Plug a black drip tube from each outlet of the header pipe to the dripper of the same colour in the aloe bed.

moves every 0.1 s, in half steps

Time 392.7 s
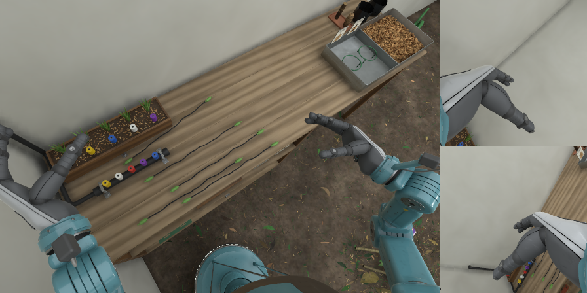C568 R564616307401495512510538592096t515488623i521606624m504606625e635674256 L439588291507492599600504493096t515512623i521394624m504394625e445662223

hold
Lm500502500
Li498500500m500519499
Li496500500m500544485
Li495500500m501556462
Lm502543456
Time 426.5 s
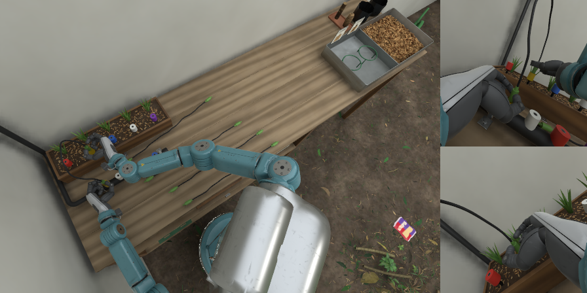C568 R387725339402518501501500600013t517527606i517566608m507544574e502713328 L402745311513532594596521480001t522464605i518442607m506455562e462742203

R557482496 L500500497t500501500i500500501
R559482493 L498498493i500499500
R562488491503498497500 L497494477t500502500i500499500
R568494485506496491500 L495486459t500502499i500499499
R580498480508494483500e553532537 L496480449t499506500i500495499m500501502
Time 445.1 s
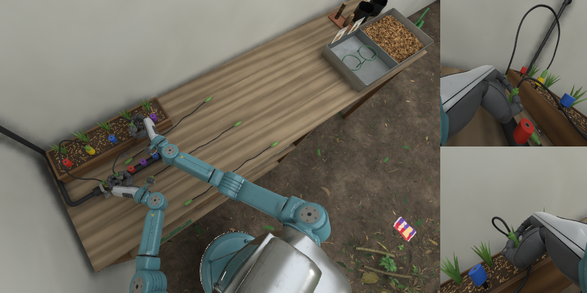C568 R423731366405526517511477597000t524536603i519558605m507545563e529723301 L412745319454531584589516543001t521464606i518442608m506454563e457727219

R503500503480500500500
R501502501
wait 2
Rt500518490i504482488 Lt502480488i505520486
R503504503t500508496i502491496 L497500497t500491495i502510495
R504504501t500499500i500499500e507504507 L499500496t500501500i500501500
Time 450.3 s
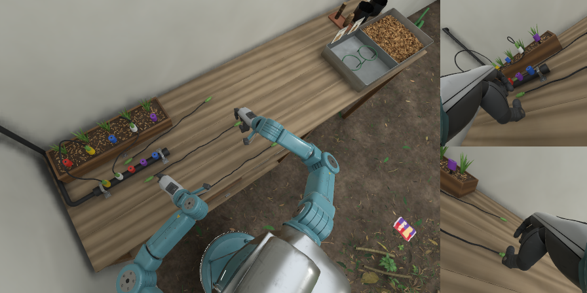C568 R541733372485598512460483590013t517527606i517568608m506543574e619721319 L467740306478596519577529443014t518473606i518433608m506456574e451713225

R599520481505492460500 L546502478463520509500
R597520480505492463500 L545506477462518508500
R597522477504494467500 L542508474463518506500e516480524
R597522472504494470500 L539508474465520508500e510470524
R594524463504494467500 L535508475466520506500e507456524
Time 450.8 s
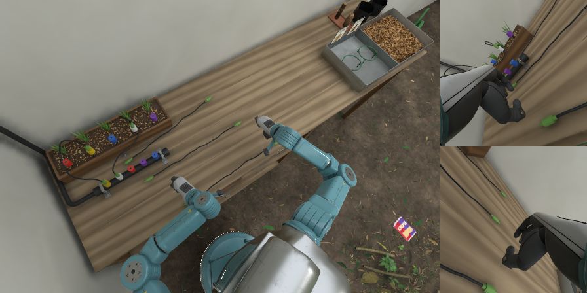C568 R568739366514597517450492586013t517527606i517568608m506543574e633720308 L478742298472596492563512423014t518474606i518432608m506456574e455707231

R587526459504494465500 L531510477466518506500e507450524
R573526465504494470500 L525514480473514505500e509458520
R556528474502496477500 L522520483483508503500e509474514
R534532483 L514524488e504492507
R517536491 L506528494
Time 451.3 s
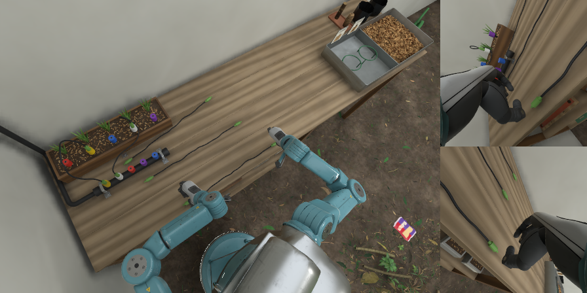C568 R584746358532592521446500584013t517527606i517568608m506543574e641722293 L483746293467592478556500417014t518474606i518432608m506456574e457699236

R506524497 L501520499
hold
hold
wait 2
R503522503500498500500 L501522493500506500500
R504544504 L503542486499510499500
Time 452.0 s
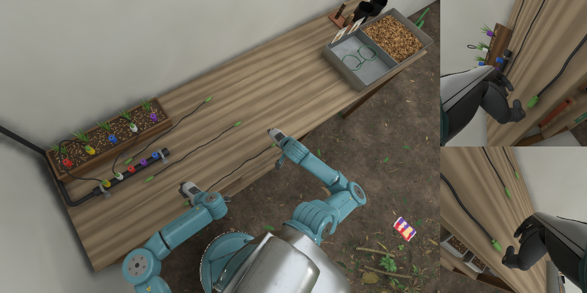C568 R585750359532592521446500584013t517527606i517568608m506543574e641724290 L484750293467592479555500416014t518474606i518432608m506456574e457701235

R504552504501498499500 L501550484
R503546503 L500546492499504501500e503532489
R503542500503500497500 L500542497e510540490
R500536500t500503500i500497500 L501536499t500497500i500503500e511542489
R499522499500500500500t500505500i500495500 L500522500t500495500i500505500e506528491
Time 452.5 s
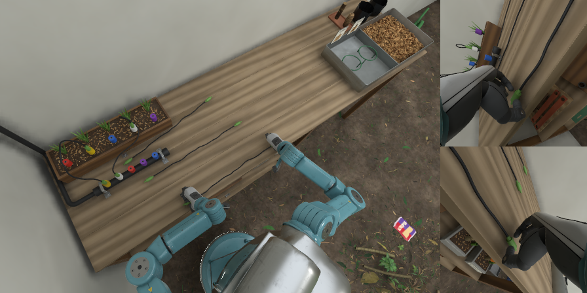C568 R586761359534591522445500584013t517527606i517567608m506543574e640727285 L484761291466592479551500414014t518473606i518433608m506456574e458710232

R500508500497500503500 L500508500501500499500i500505500
Ri500495500 Li500505500
Ri500495500 Li501504500
Rt500501500 L500502500t500499500i501504500
Rt500502500i500495500 Lt500498500i500504500
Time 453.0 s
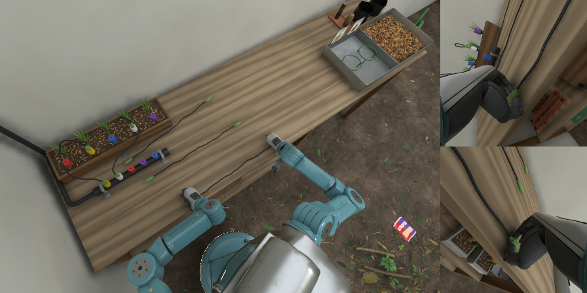C568 R586762359533592521445500584005t517532606i518561608m506543574e640727285 L484762291466592480551500414006t518468606i518439607m506456574e458711231

Rt500503500i500495500 Lt500497500i500504501
Rt501503498i501496498 Lt500501500i500500501
Rt502512493i503488493m500501498 Lt501492496i501508496m500500498
R500502500t503521487i505481486m500500497 Lt502482490i503516490m500500497
Rt502518490i503483489 Lt503475485i505521485m500500497
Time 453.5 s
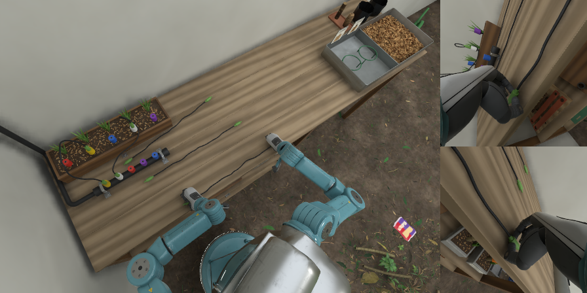C568 R586762359533592521445500584001t518535605i520558607m506544572e640727285 L484762291467592480551500414002t518466605i518442607m507456573e458711231

Rm500500497 Lt503477486m500500497
R500496500t502513493i503486491m501500497 L501500499t503477486i504522484m500500497
R493478496t501509496i502489494m501500497 L504488501m500500497
R486456495t501508497i502490495m500500497 L507476504t504479488i505522486m500500497
R473446496499500501500m500500497 L507466507t503483491i504519488m500500497
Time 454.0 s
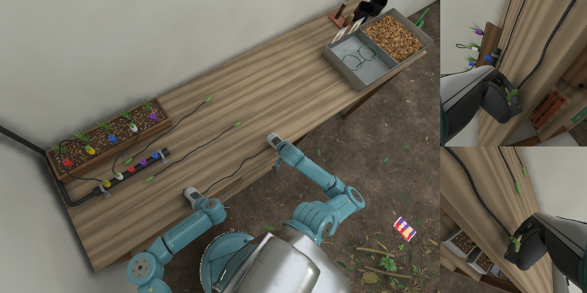C568 R584758358533592521445500584001t518535605i518558607m507543568e640726287 L485760291467592480551500414000t517464605i519441607m507456568e458710232

R463450501497500506500 L504462507t502487493i503516490m500500497
R453456508488498516500t501509495m500500497 L499462510t502491495i503512493m500500497
R446462515479496527500 L492464511501500499500m500500497
R444468515476496530500 L487466513508496497500i501512493m500500497
R442474511479498527500t501509496i502490494m500501498 L480468512514490497500
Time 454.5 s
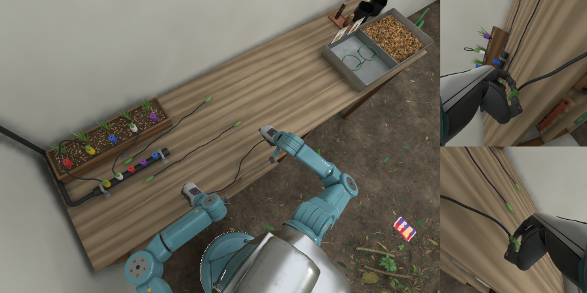C568 R571747360517598510443502582001t518535605i518559607m506543564e635724300 L484750294468593482552501415001t517465605i523442607m507456564e457706233

R429474504479498530500 L476470513517488497500m500499499e480474495
R417470497475498534500t501510495i502489493 L472472515517488497500e477464495
R416470491472496537500t501512494i502487492m500501500 L469472515515488496500e477472492
R425474488471496539500t501515492i503485490 L468472513517488494500
R426476484471496541500t502517490i502483488 L463468509521486495500
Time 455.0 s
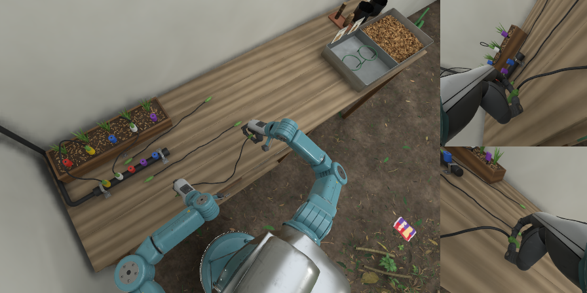C568 R550740358487598486440504580001t517535605i524557607m506545563e626724311 L477743298473596493561512422002t518466605i518442607m507455563e452701231

R422474477470498543500t503515492i498486490 L459462505524484495500
R418474473470496543500t504514493m500500499 L458460498523486494500
R415476470470496540500t503510496i501488493 L460458489521488495500
R418476470471496539500t503512494i503487491 L467464479518488495500
R423478473472498537500t502509496i502489494 L476470476515488496500
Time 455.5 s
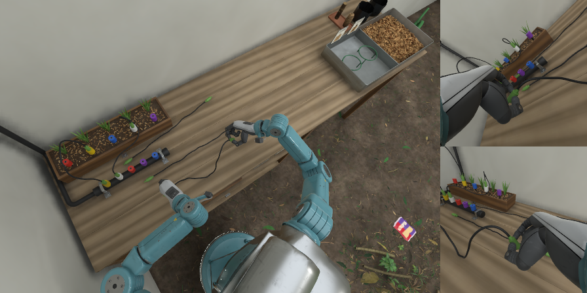C568 R527732349455579459437503577002t518535605i518558607m506545562e615731314 L467732296477597509571523434002t518466605i518442607m507455563e444699223

R439484477479498530500 L484478479511492497500
R457490484485498521500t501508496i502490494 L490486485507494498500
R477494492 L493492490504496499500
hold
hold
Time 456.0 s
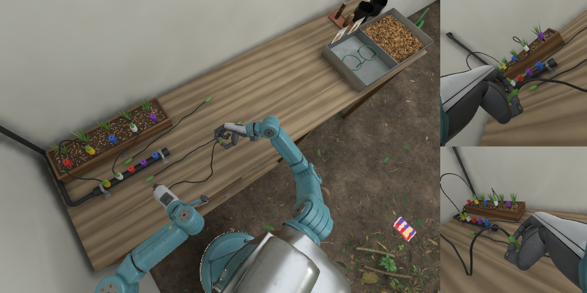C568 R517729345444566450435502576002t518535605i518558607m506545562e608736313 L464729293478597514575526439002t518466605i518442607m507455563e441700220

hold
hold
B501500499
B509499490
B523497473
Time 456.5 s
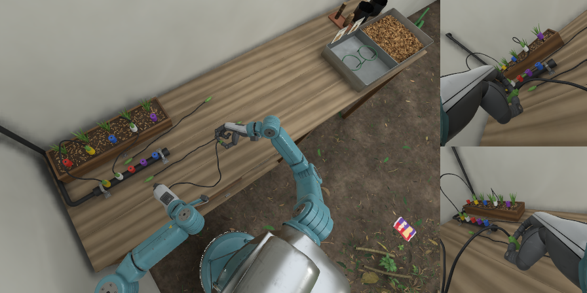C568 R518729346443566451436502577002t518535605i518558607m506545562e609736313 L464728295478596515574526438002t518466605i518442607m507455563e441700222

B536495455
B545493444
R500500503499500501500 B547493442
B542494449
R501500499 Lt501490496 B532496462
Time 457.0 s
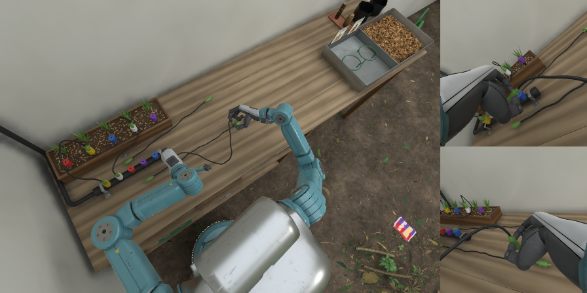C568 R531729371434565462452502588002t518535605i518558607m506545562e614736319 L469729330482597518561526425002t518466605i518442607m507455563e432700263

B517498479
hold
hold
R500498497
hold
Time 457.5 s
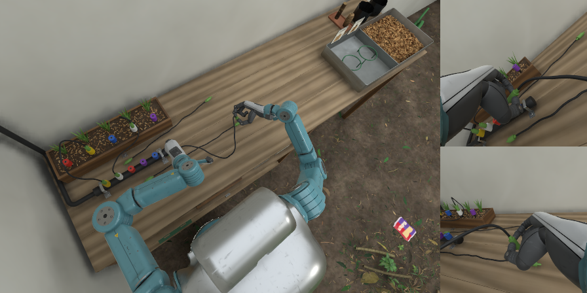C568 R535729374433565465455502589002t518535605i518558607m506545562e616736320 L471729336482597519558526423002t518466606i518442607m507455563e432700270

hold
hold
hold
hold
R482502493499500504500 L485496504508494494500
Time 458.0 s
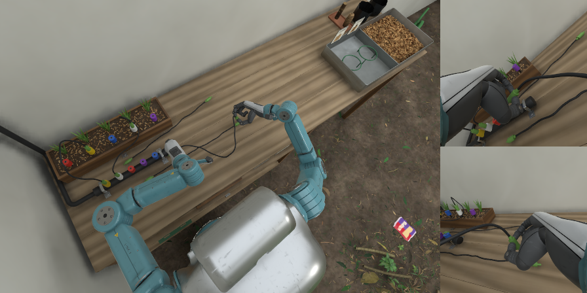C568 R535729374433565465455502589002t518535605i518558607m506545562e616736320 L471729336482597519558526423002t518466606i518442607m507455563e431700270

R460506486497500506500 L466492509518486490500
R439510480496500510500 L446490515527480487500
R426512476495500511500 L439490519532476484500
R418512473495498514500 L435486521535474481500
R416512472495498514500 L432488521535474481500
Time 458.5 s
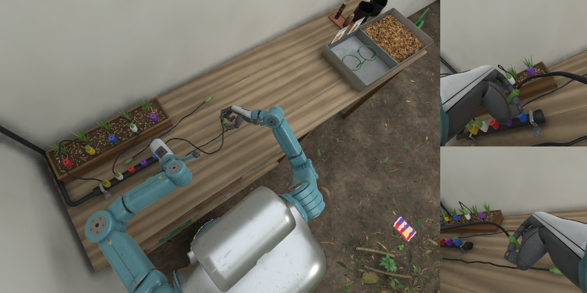C568 R518731368428558462455502589002t518535605i518558607m506545562e607742319 L458726341489591539574534442002t518466606i518442607m507455563e425704263

R415514470493500516500 L432488521537474482500e477516466
R415512470493500516500 L435488521537474482500e481516471
R413512472493500516500 L437488519538474481500e487520473
R413512472493500516500 L437490519536474480500e493522476
R415512470493498516500 L441490518535474481500e498522482
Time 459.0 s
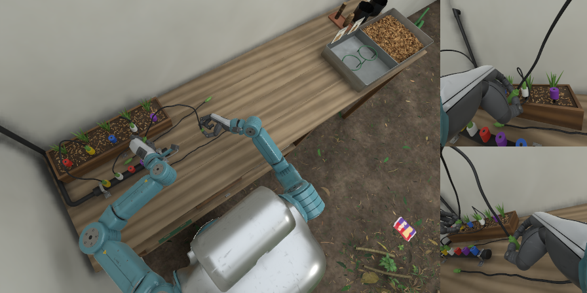C568 R495734360421544458454501589002t518534605i518558607m506545562e591749316 L440722347491575565591534474002t518466606i518442607m507455563e421709255

R415512470493498516500 L445490516537472482500e501522487
R416514472493500518500 L449494515537472482500t501488495i503513492
R415512470493500518500e447512477 L451494513538474481500
R415508467495500511500t500508497i502490493m500500501e456502494 L452494512538474481500t501486493i503515490
R415506467497500506500t501509496i503488492e465494513 L452494512535474481500t501489496i503512493
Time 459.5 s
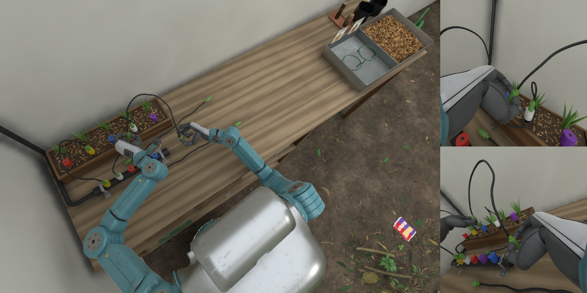C568 R472736351416530455453500588002t518534605i518558607m506545562e577752311 L426719351483552584598521507002t518466606i518442607m507455563e422715252

R416504466t501512494i503486490e469488526 L434492511531476483500t501490496
R420500464t502515493i503484489e468484527 L418488510528478485500
R433498466t502517491i500483487e468486519 L426494501527480487500
R444498471e469488512 L450504494525482488500t504489495
R457502478t502514493i503485490m500500499e476490510 L469518498515488493500
